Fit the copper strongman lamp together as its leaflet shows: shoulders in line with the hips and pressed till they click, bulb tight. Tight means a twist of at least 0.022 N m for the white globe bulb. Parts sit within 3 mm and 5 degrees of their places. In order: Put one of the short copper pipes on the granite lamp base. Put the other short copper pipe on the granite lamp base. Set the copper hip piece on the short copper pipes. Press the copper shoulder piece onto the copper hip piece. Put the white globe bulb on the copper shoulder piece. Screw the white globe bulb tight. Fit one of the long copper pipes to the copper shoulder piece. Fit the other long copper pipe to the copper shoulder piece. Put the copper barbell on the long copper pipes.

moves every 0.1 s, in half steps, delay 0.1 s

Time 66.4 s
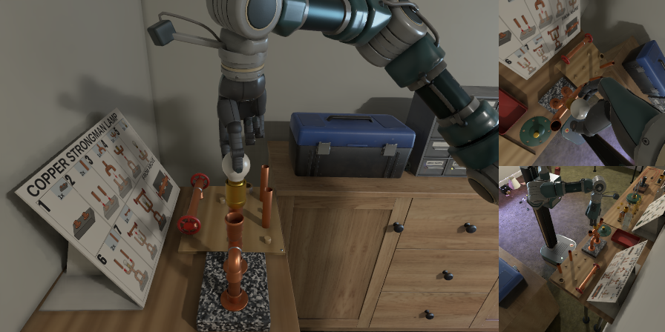C528 R493552357515590460477543587053t515513625i524581625m506580625r490540561l478539556e561505401

R497498490501378502500e491524524
R499498490501378502500r500500502e490526522
R501500489500378500500r500500501l501500502e487528519
R503500489500378500500e485530518
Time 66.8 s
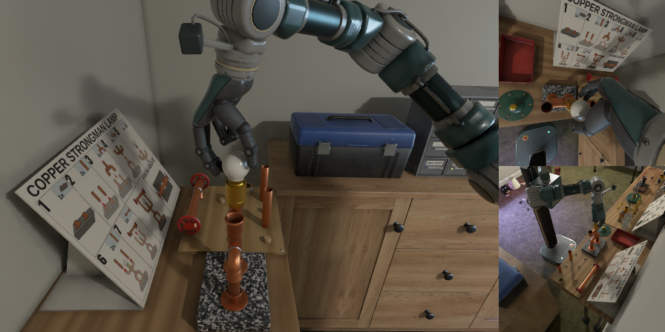C528 R493552356539591486418542539053t515512625i524581625m506581625r490540565l478539558e560509405

R505500490500378500500e483530514
R507498489501378502500e482530510
R510498491501378502500e481530506
R510498493500378500500e480530502
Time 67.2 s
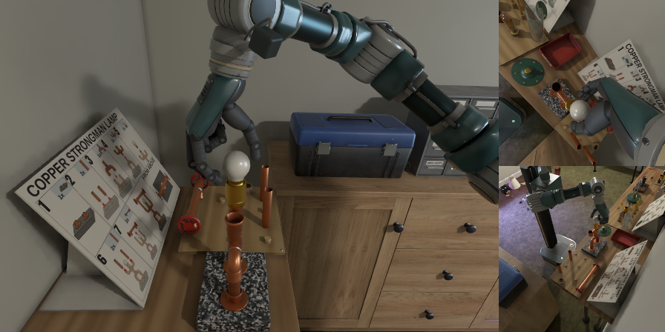C528 R493552356537591521417542464053t515512625i524581625m506581625r490540566l479539559e557515408

R511500494500376500500e480528498
R511500496500376500500e479526494
R511500496500378500500e480524492
R512498498500378500500e482522489
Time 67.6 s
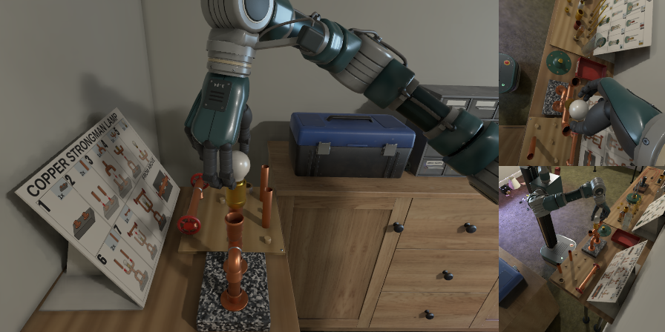C528 R494552355508591541473542413053t515512625i524581625m506581625r490540566l479539559e553520408

R511498501501378502500e484520488
R511500503501378502500e484518488
R510500505502378499500e486516488
R508500506502376499500e493500485
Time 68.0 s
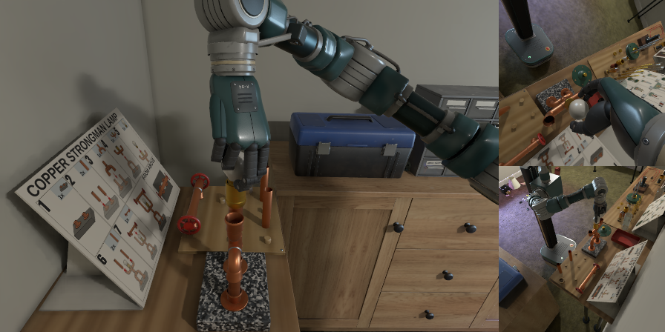C528 R494552356474591533547542423053t515512625i524581625m506581625r490540566l479539559e550524406

R506498506502376499500e508474487
R504498507502382499500e519458486
R504496505500402500500e515466489
R501498504500428500500
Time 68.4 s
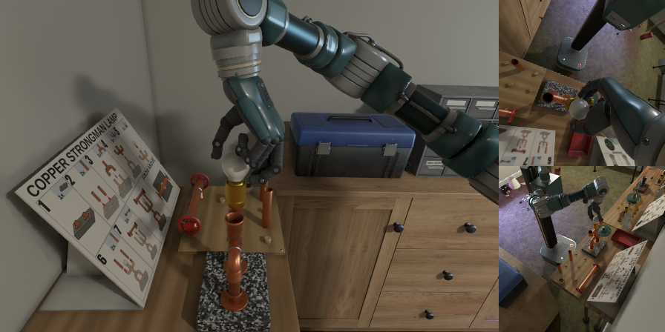C528 R494552356458590503589542485053t515512625i524581625m506581625r490540566l479539559e551520404

R501500502500460500500
hold
hold
R503498497
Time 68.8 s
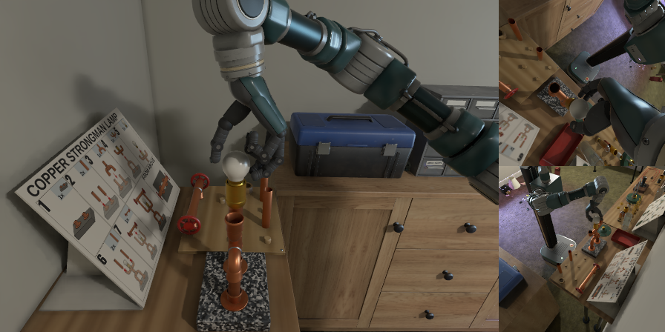C528 R494552356459591488589542516053t515512625i524581625m506581625r490540566l479539559e552519404

hold
Rt500506500i500494500m500494500
Rt500511500i500489500m500489500
Rt500512500i500488500m500489500
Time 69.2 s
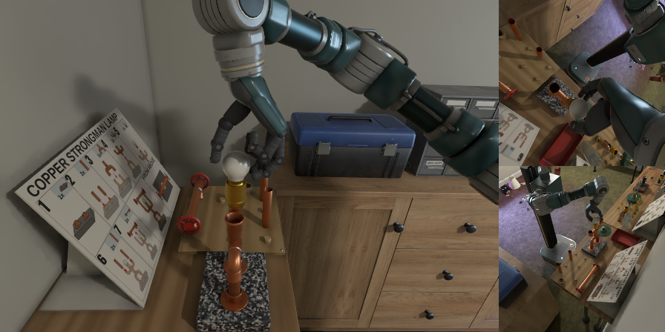C528 R494552356459591488589542515051t515513625i524580625m506580625r490540566l479539559e552519404

Rt500503500i499498500m500499500
Rt500508498i499498499m500498499r500501498l500500499
Rt501514497i499495499m500495498r500500497l500500497
R503500497500510500500t501515497i499493499m500493498
R503498495500532500500t501515497i499491499m500491498r500500497e501494497
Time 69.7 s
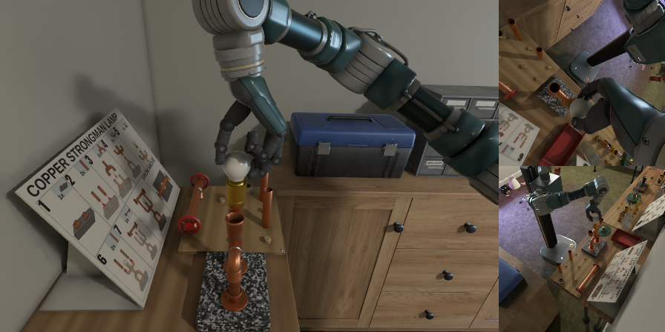C528 R494552356459591488589542515037t515521624i524573625m506573625r490540564l479539558e552519404

R504498492500562500500i499490498r500500497l501501498
R503498491500590500500t501516497i499491498l501501498e506490500
R503500489500606500500r500500497l501501498e509490501
R501498489501612502500l500500498e511488503
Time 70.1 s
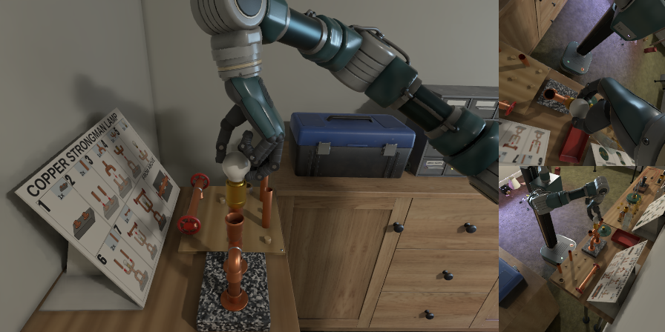C528 R494552356459591509586542472036t515521624i524572625m507572625r490540561l479540555e553516403

R499498490501614502500e512486505
R498500492498614501500r500501497l500500498e513486506
R496498493498614501500e514484506
R494498496498614501500e516482505
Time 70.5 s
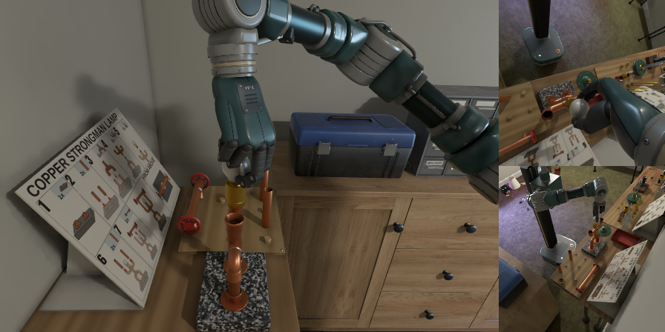C528 R494552356474590534548542423036t515521625i524572625m507572625r490540559l479540553e555514404

R494498496500614500500r499501499l500501499
R495498497500614500500e511492509
R496498499500614500500
R494500502499614503500r500502499e509494508
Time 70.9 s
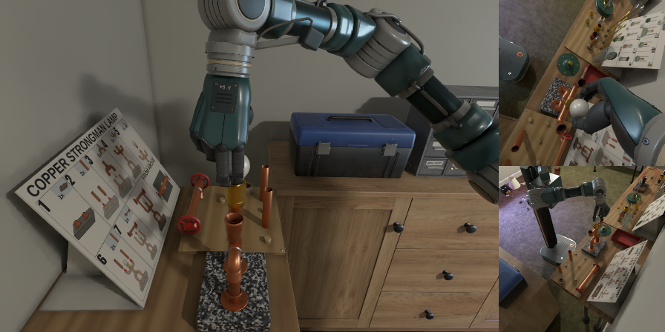C528 R494552356506590542479542412036t515521624i524572625m507572625r490542557l478541551e558511405

R496498501499614503500
R497498503500614500500e507494502
R497498503500614500500
R497498505500616500500e502498499
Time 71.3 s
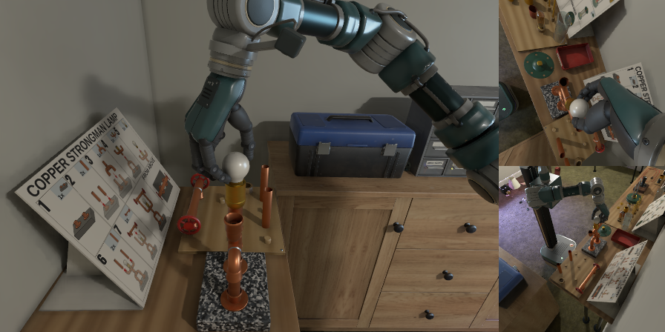C528 R493552356534591525422542454036t515521624i524572625m507572625r490543556l478542551e560508406

R502498506500616500500e498502501
R504500507500614500500
R504498505500614500500
R506498504500614500500
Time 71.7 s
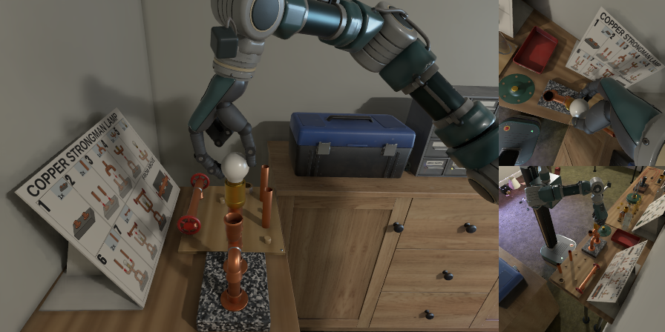C528 R493552357541591489415542533036t515521624i524572625m507572626r490543556l478542551e561507405

R508498504500614500500
R509498503500614500500
R509498501500602500500
R509498501500580500500
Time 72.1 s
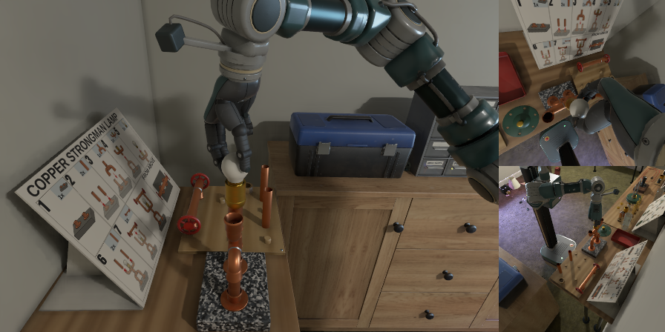C528 R494553357520591463464542583036t515521624i524572625m507572626r490543556l478542551e562504401

R506498500500564500500
R506498500500556500500
R506498498500556500500t503516496m499492497
R508498498500556500500
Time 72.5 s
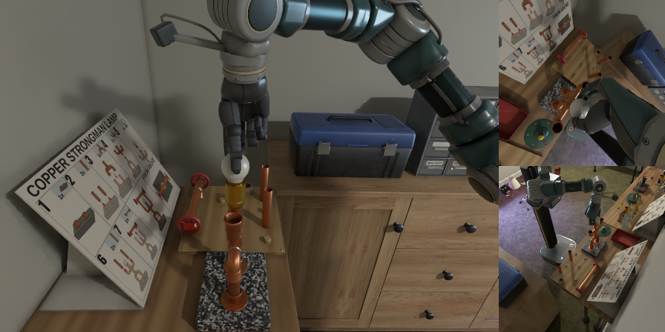C528 R494553357504591458500542591036t514521624i524572625m507572626r490543556l478542551e562503400

R508498498500556500500
R508498498497556499500
R505498496497544499500e500496487
R505498496500524500500t507515497m500491497
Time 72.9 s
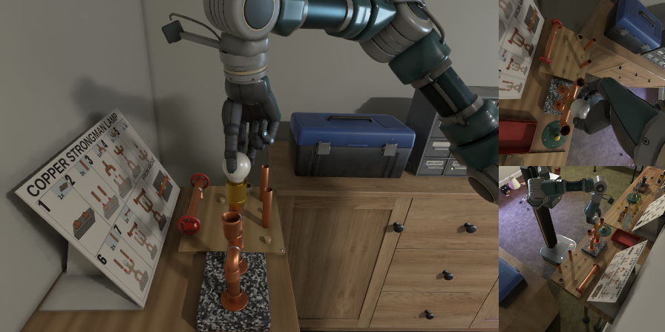C528 R494553357487591460535542584035t512522624i524571625m506573625r490543556l478542551e562502398

hold
hold
Rt510515497
Rt508511498i499495499m500493498
Rt502504500i499498500m500498500
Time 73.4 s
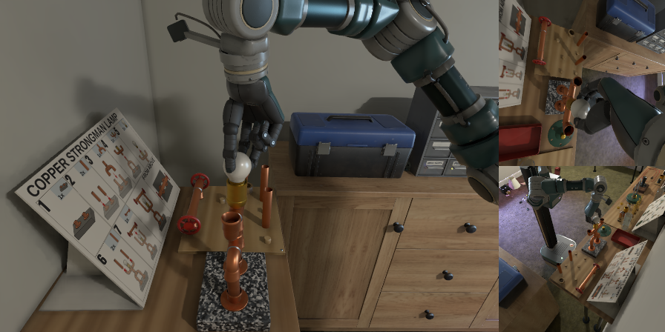C528 R494553357483591461543542580035t512522624i525571625m506573625r490543556l478542551e562501396

Rt499500500i500501500m500501500
R502496499t499499500i500501500m500501500
Rt500498500i500502500m500502500
R501496497t500498500i500502500m500502500
R503494497t501494500i499506500m500505500r500499501l500499501
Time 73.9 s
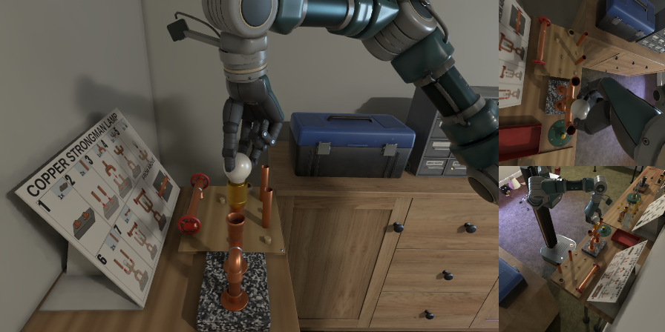C528 R494552357483591461543542580039t511520624i525573625m506575625r490543556l478542551e562501396

R503476497t502491500i499511500m500509500r500499502l500499504
R504456499t503492500m500506500r500498506l500499503
R504440501500498500500t503495500i499504500r500499504l501499506
R506438504503492501500r500497504l501499504
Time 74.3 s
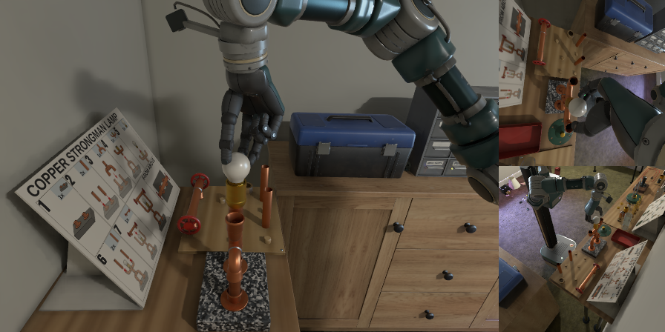C528 R494548357483591461543542580056t513512624i524583626m506583625r490542559l478540554e563501395

R509464516508474506500r500498503l501499504
R514496529516456510500t501500500r500499503l500500502e526488528
R517518541521448512500
R518522543521446514500r500500502l500500501
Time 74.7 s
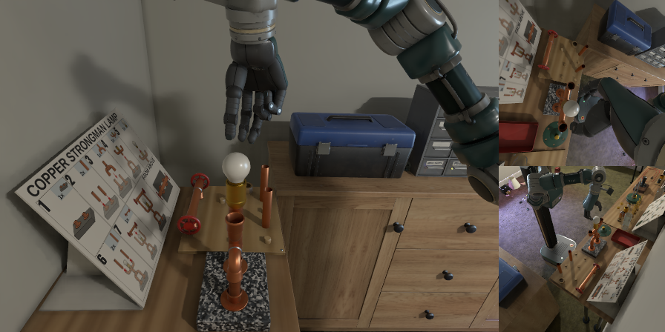C528 R495541360487592464528539588058t514510624i523584626m506583625r490539564l479539559e566498397

R517524541521444512500r500500502e521518567
R515524539521444512500r500501501e520524569
R515526539521446512500r500501501e517534574
R517524539521446514500e521538577
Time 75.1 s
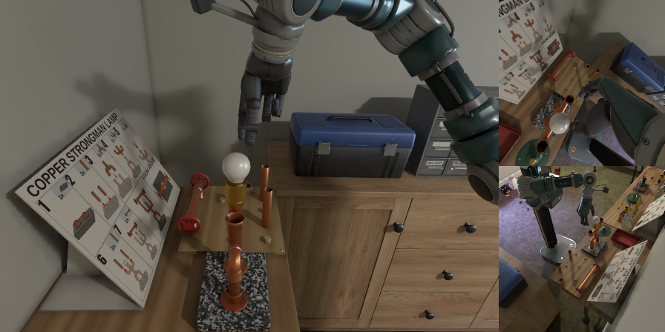C528 R498546369491596473489526596058t515510624i523584626m506583625r490540566l478539560e572500409

R519526538521446512500e522544577
R519524538521446512500e523554579
R519524538519446513500
R517526541519446513500e529568579
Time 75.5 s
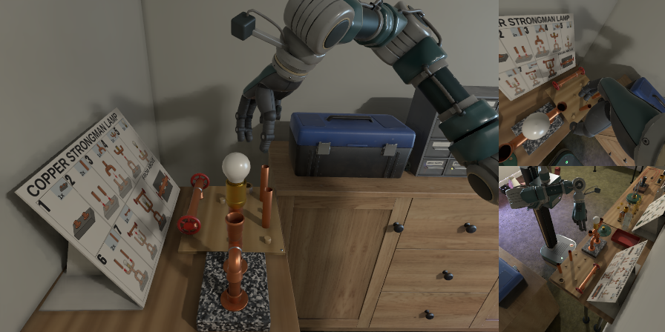C528 R502551378491598484451510587058t515510624i523584626m506583625r490540566l478539560e576509424

R517526541521446512500e533574576
R519526540521446512500e536582573
R519526538521444512500e542592571
R519526540521444514500
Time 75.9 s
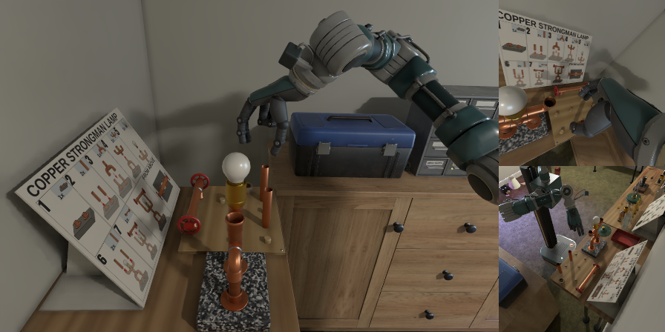C528 R505556387487599493422494562058t515510624i523584626m506583625r490540566l478539560e583523439

R520526542521446512500
R519526540519446513500
R519530540519444513500
R519540540521444512500
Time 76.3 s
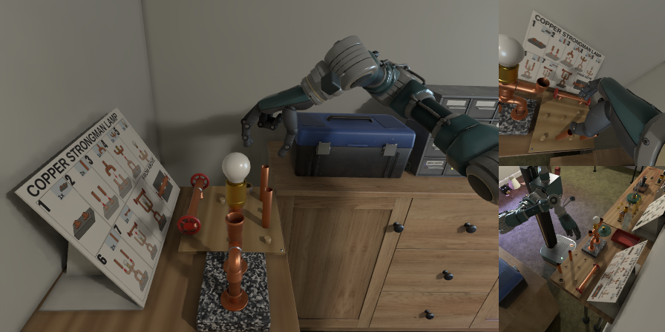C528 R508561396479598501406480526058t515510624i523584626m506583625r490540566l478539560e594542451

R519560540521448512500
R516580537518452511500
R512596525513466508500
R508596512506480504500
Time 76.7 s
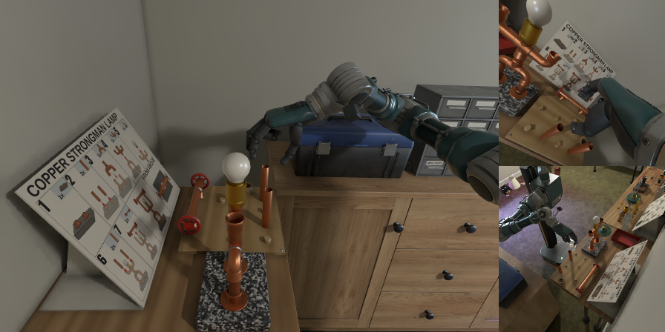C528 R511573404470595505405471487058t515510624i523584626m506583625r490540566l478539560e608563456

R505578503503492501500
R503552501
R502526499
R501508497
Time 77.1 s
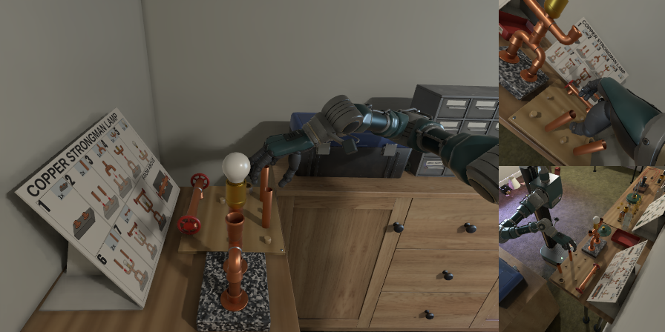C528 R512589406468595505407470478058t515510624i523584626m506583625r490540566l478539560e615571456

hold
hold
R504510501501500502500t500506500i500495500m500494500
R505524503503498501500t500512500i500489500m500489500
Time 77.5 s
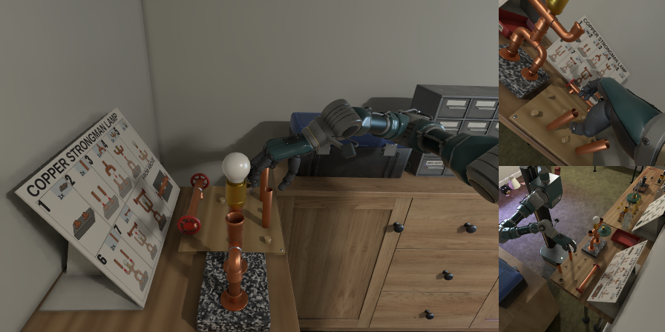C528 R512590406468595505407470478058t515510624i523583626m506583625r490540566l478539560e616571456

R507534502t500512500i500488500m500488500
R504534501t500503500i500498500m500498500
R504532499t501516497i499493499m500493498r500500498l501500498
R501526497t500501500i500497500m500497500r499500500l501500500
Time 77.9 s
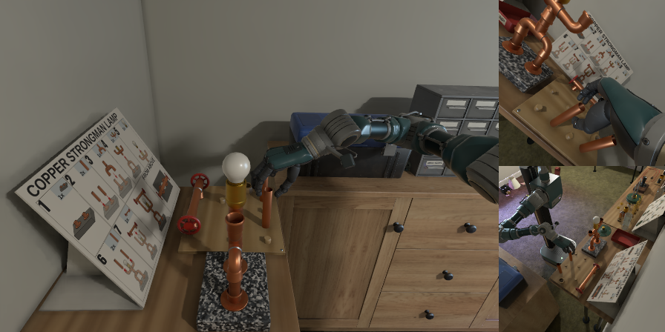C528 R512597407468594505408470477037t515521624i523574626m506573625r490540566l478539560e618573456

R501514497i500498500m500499500r500500501
Rt501510498i500492499m500494499r500500499l500500499
Rt500499501i501499500m500500501r501500500l500500501
Rt500508499i500495499m500495499r500500499l500500499
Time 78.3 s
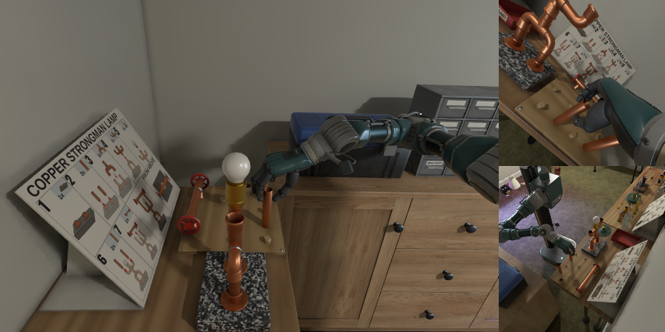C528 R512600407468594505408470477022t516530623i523566625m506567624r490540565l479539559e619573456

Rt499493502i500504501m500503501r500500501l500500501
Rt500498500i499502500m499501500
Rt500502501i498493501m498493501
Ri498492500
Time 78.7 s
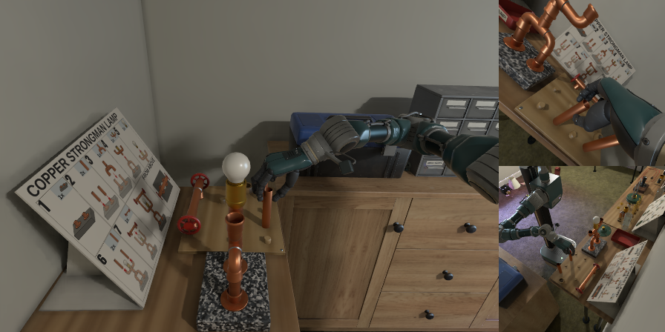C528 R512600407468594505408470477026t515527624i523568625m506568625r490540566l479539560e619573456

Ri498493500
Rt501504500i499493499
Rt501506498i499491497
Rt502508497i499488496m500498498
Rt502511496i499488495
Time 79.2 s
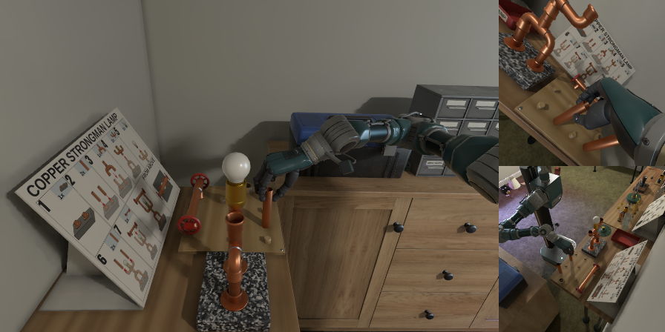C528 R512600407468594505408470477017t515529625i521562626m504560626r490540566l479539560e619573456

Rt502514496i499487495m500499499
Rt503517495
hold
hold
